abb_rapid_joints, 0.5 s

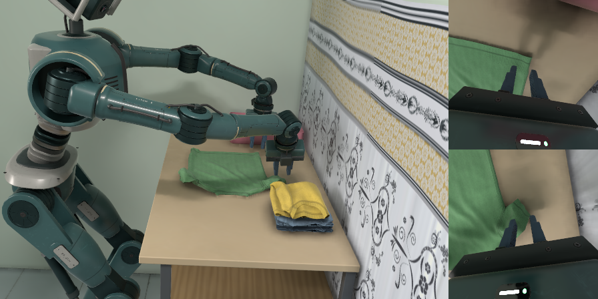R joints 78 7 -83 39 -80 66 -63, 639 -16 52, 10 46 -88, 100 -5 9, 28. L joints 86 25 -100 56 95 -82 -62, 589 211 50, -6 0 -100, 100 -4 -6, 28. Torso joints 341. Base. Camera 340 -1358 646, 8 93 -37, 100 -6 6
T_ROB_R: MoveAbsJ [77.6,7.3,-82.6,38.7,-80.4,65.6,-62.9], vmax, fine, tool0;
T_ROB_R: g_MoveTo 27.8;
T_ROB_L: MoveAbsJ [86.4,25.1,-99.8,55.9,95.3,-82.0,-62.0], vmax, fine, tool0;
T_ROB_L: g_MoveTo 28.3;
Set_torso [340.6];
Set_base [0.0,0.0,0.0];

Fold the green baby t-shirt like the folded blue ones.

T_ROB_R: MoveAbsJ [75.7,1.6,-82.6,30.0,-80.5,63.8,-66.9], vmax, fine, tool0;
T_ROB_L: MoveAbsJ [83.5,24.1,-99.7,53.4,94.3,-79.7,-61.5], vmax, fine, tool0;
